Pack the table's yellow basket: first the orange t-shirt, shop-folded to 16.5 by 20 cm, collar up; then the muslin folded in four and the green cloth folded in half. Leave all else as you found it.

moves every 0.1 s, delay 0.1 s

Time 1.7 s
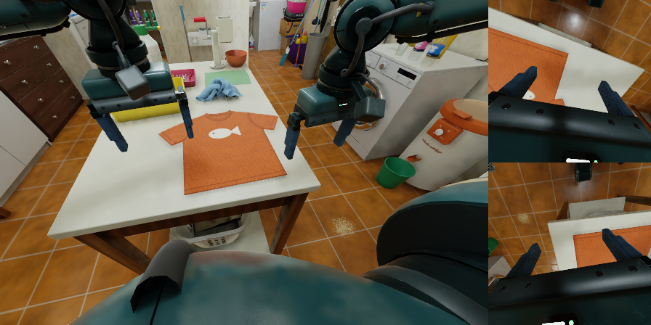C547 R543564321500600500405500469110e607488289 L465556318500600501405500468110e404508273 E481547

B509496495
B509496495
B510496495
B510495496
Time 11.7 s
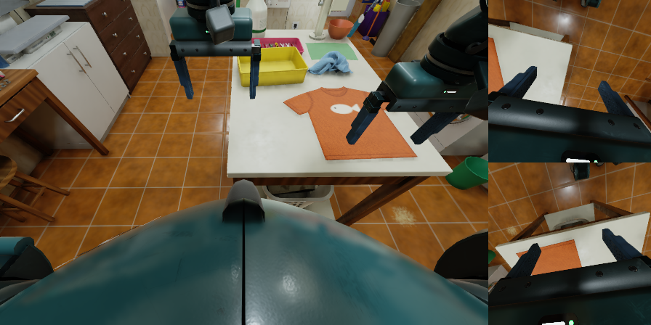C555 R570561307500600500400500501110e622486257 L495553329500600501400500499110e424505306 E500555

B496514499
B497511499
B498508499
hold
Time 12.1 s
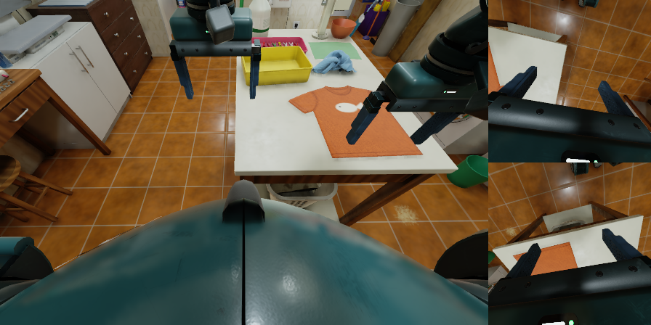C555 R570561307500600500400500501110e622486257 L495553329500600501400500499110e424505305 E500555

B500502500
B500502498
B500504495
B500506492
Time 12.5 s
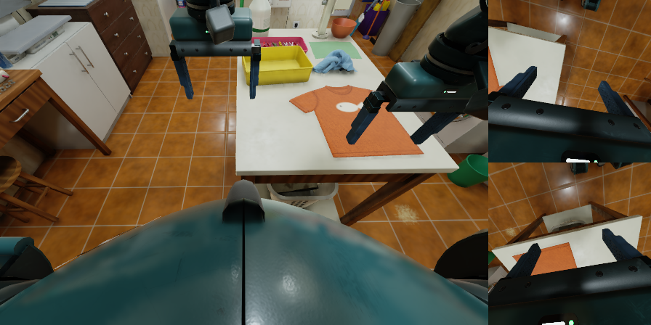C555 R570561307500600500400500501110e621486257 L495553329500600501400500499110e423505305 E500555

B500508489
B500510486
B500513483
B500515480
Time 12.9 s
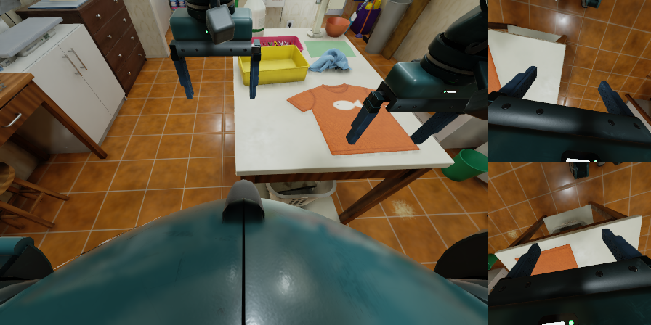C555 R570561307500600500400500501110e621486257 L495553329500600501400500499110e423505305 E500555

B501517477
B501519475
B501521472
B501523470
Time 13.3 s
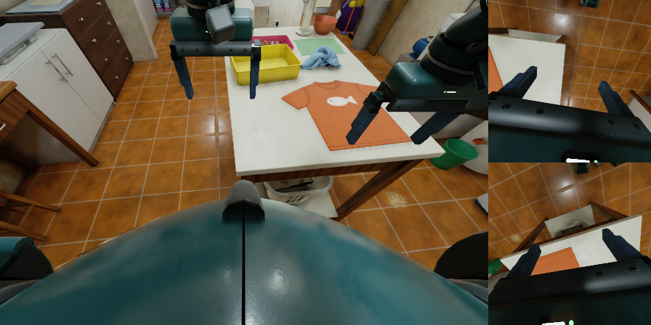C555 R570561307500600500400500501110e622486258 L495553329500600501400500499110e423505304 E500555

B501524467
B501526465
B501528462
B501530460
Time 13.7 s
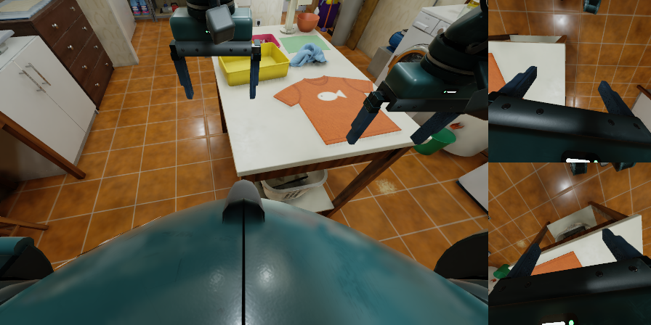C555 R570561307500600500400500501110e622486258 L495553329500600501400500499110e424505304 E500555

B501531458
B501532457
B502534455
B502535453
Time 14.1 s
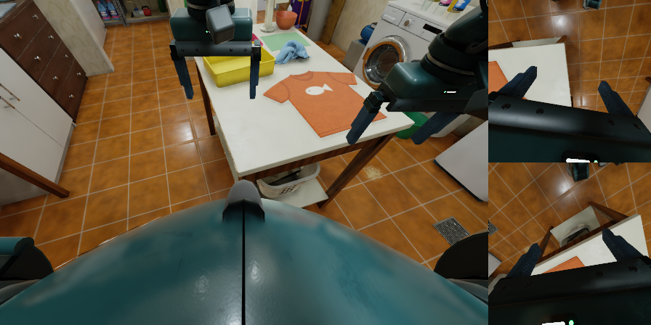C555 R570561307500600500400500501110e621486256 L495553329500600501400500499110e423505305 E500555

B502536451
B502537449
B502539448
B502540448
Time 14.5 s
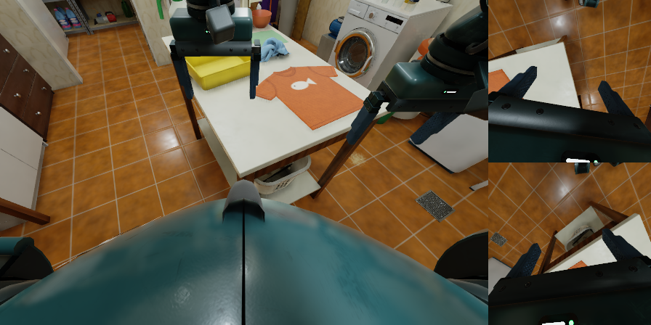C555 R570561307500600500400500501110e622486259 L495553329500600501400500499110e424505304 E500555

B502540447
B502540445
B502541444
B502542444
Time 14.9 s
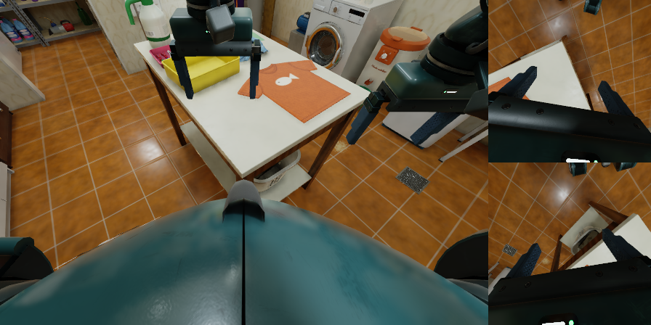C555 R570561307500600500400500501110e623486259 L495553329500600501400500499110e424505304 E500555

B503542444
B503542444
B503542443
B502542443
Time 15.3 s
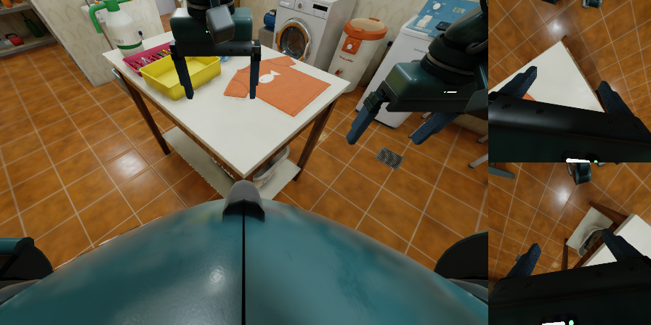C555 R570561307500600500400500501110e623486259 L495553329500600501400500499110e424505304 E500555

B502542443
B502542444
B502542445
B502541445
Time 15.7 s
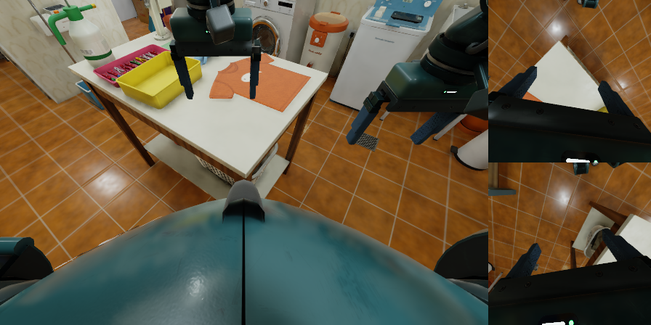C555 R570561307500600500400500501110e623486259 L495553329500600501400500499110e424505304 E500555

B503540446
B503539447
B502539448
B502538449
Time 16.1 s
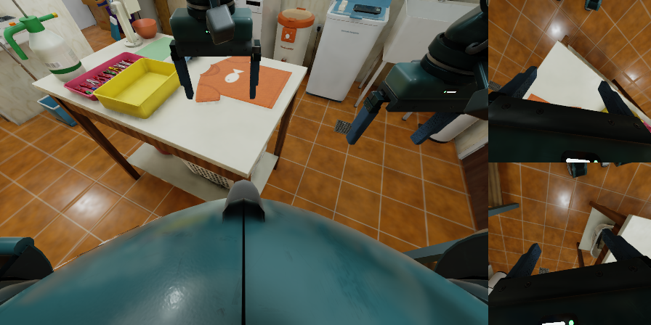C555 R570561307500600500400500501110e623486259 L495553329500600501400500499110e424505304 E500555

B502537450
B502535452
B501534454
B501533456
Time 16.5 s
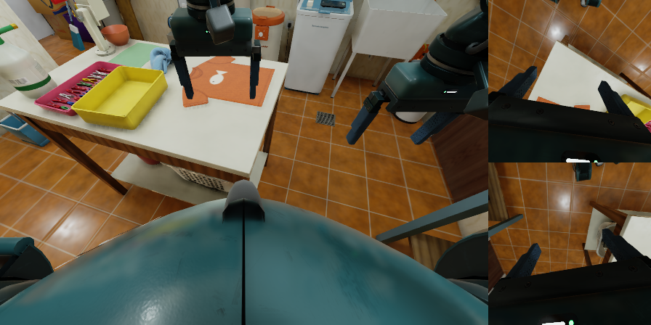C555 R570561307500600500400500501110e622486258 L495553329500600501400500499110e424505304 E500555

B501532457
B502531459
B501529462
B501527464
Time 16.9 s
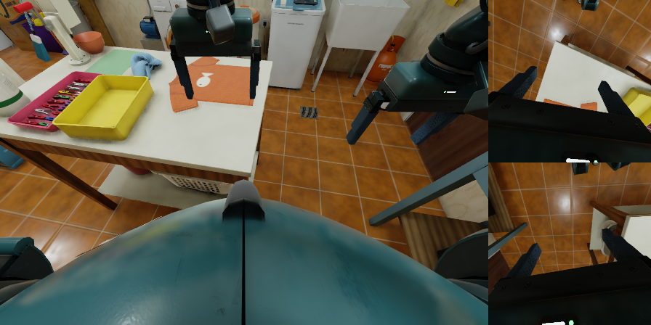C555 R570561307500600500400500501110e622486258 L495553329500600501400500499110e424505304 E500555

B501525466
B501523469
B501521472
B501519474
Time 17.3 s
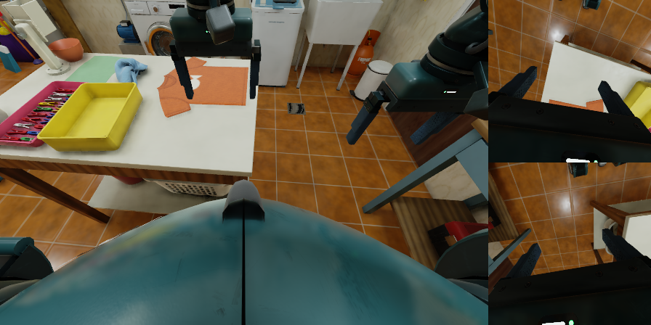C555 R570561307500600500400500501110e622486258 L495553329500600501400500499110e424505304 E500555

B500517476
B500516479
B500514482
B500511485
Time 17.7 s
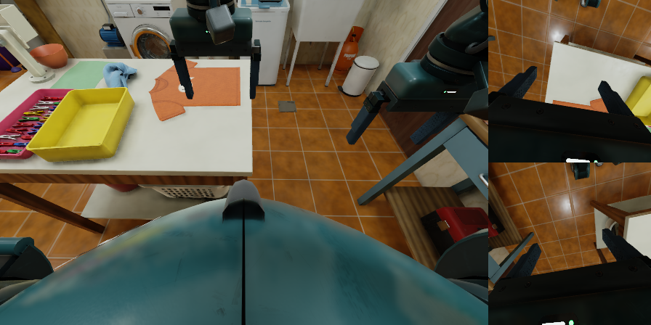C555 R570561307500600500400500501110e622486257 L495553329500600501400500499110e423505305 E500555

B500509488
B500507491
B500505493
hold
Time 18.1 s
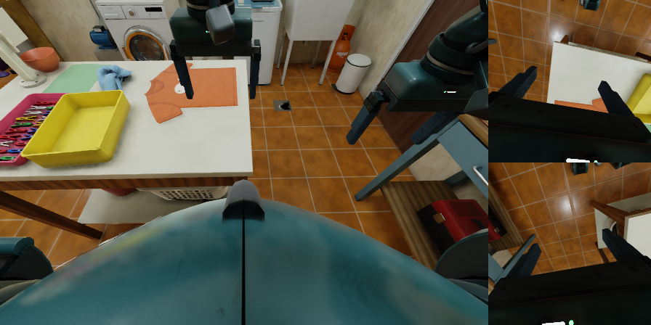C555 R570561307500600500400500501110e621486256 L495553329500600501400500499110e423505305 E500555

B501502499
B504505500
B507511500
B510517500
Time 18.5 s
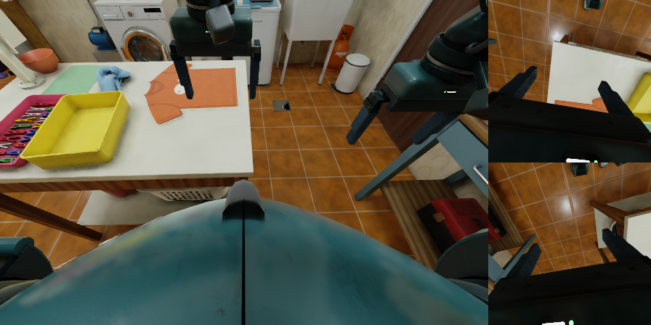C555 R570561307500600500400500501110e621486256 L495553329500600501400500499110e423505305 E500555

B514523500
B517528500
B519532500
B520534500
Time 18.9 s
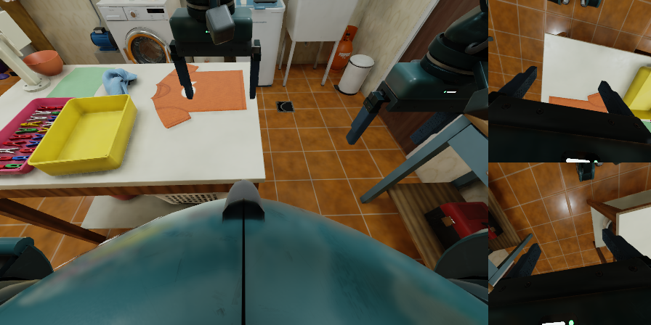C555 R570561307500600500400500501110e623486256 L495553329500600501400500499110e425505304 E500555

B522536500
B523537500
B523537500
B521536500
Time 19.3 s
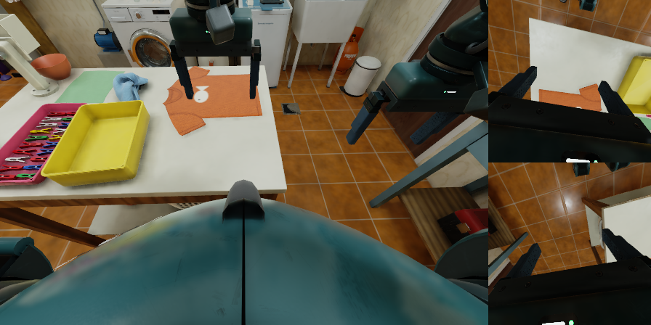C555 R570561307500600500400500501110e623486255 L495553329500600501400500499110e425505304 E500555

B520534501
B518531501
B516526500
B513522500
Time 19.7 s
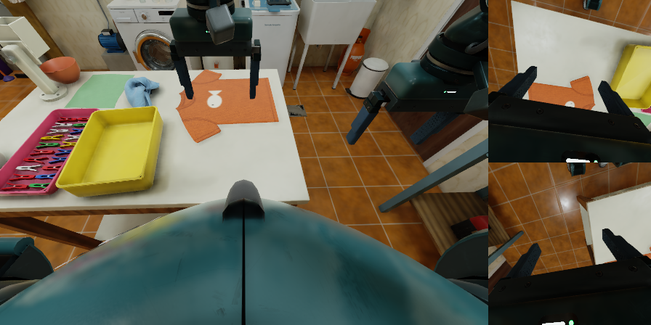C555 R570561307500600500400500501110e621486256 L495553329500600501400500499110e423505305 E500555

B510516500
B507511500
hold
hold
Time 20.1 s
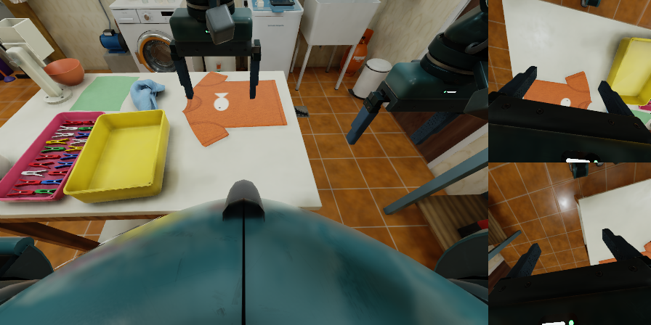C555 R570561307500600500400500501110e622485256 L495553329500600501400500499110e424505305 E500555

hold
hold
hold
hold
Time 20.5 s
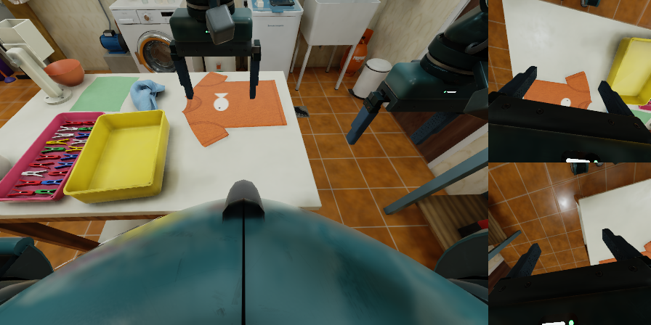C555 R570561307500600500400500501110e621486257 L495553329500600501400500499110e423505305 E500555

R501500501
R504498502501502501500
R508497505502504502500
R513495508503506503500
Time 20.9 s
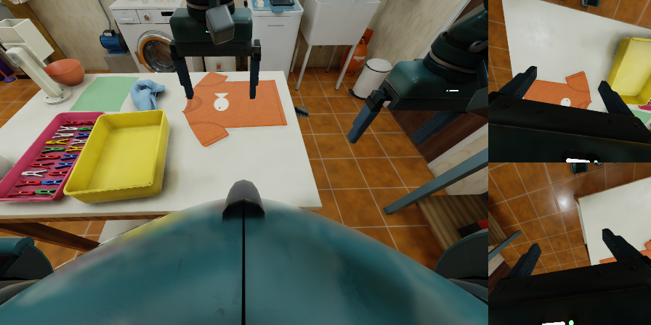C555 R571560307499600501400499502110e622486256 L495553329500600501400500499110e423505305 E500555

R517494511503508504500e510509487
R521494513504510505500e512512484
R525494514505511507500e515518482
R530495514505512508500e518524480
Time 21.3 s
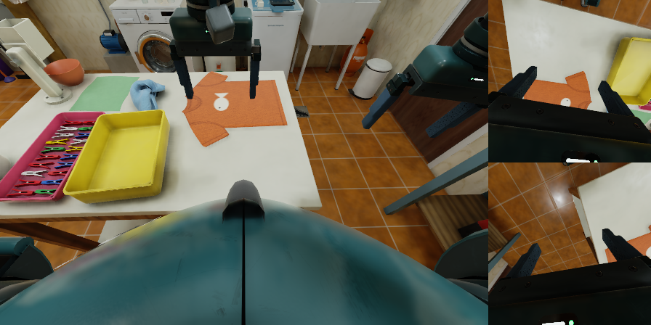C555 R579558312493600506401492514110e626490251 L495553329500600501400500499110e423505305 E500555

R532497513504513509500e518528481
R533501513504514510500e518533482
R533506514504514512500e517538484
R531511514503513513500e516543488
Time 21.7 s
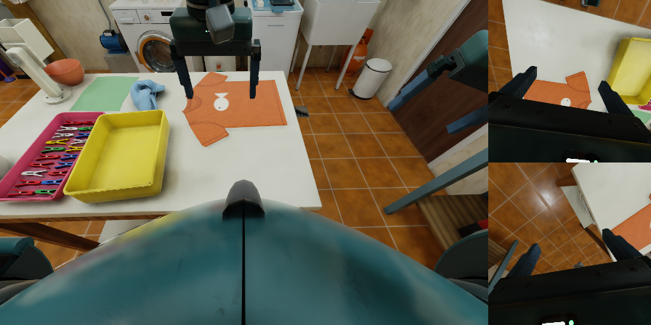C555 R591558318480597515408476531110e634502243 L495553329500600501400500499110e423505305 E500555

R527517514502511514500e513546494
R520523515500509514500e510549502
R511529518499507514500e508553508
R502533520498504514500e504554516
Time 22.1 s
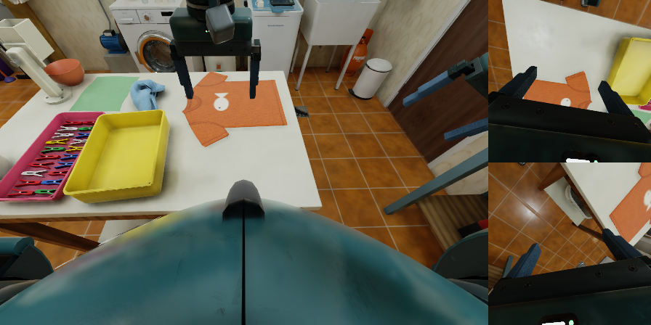C555 R601565324462590521421457544110e640521240 L495553329500600501400500499110e423505305 E500555

R491535523497501513500e498550525
R480536526496499511500e493546531
R469533530496496509500e488540539
R460532530496493507500e483534545
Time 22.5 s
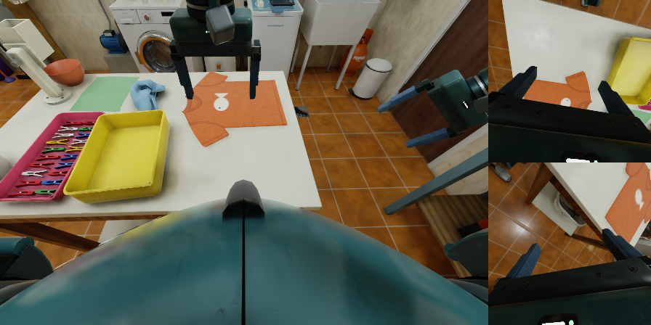C555 R597578333448584518429447546110e639543250 L495553329500600501400500499110e423505305 E500555

R453526530496490504500e478526550
R448522529496488501500e473518554
R446517528497487497500e470509554
R447513526498486494500e467500553
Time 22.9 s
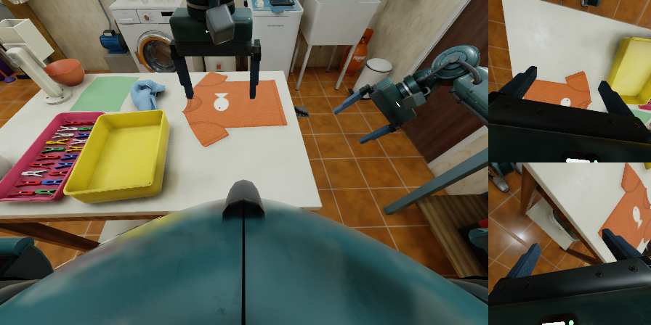C555 R575590347442581502425445538110e630555270 L495553329500600501400500499110e423505305 E500555

R450508524499486491500e465493550
R454503522501487489500e464486546
R459499520502487487500e463481542
R465496519503488485500e463477537
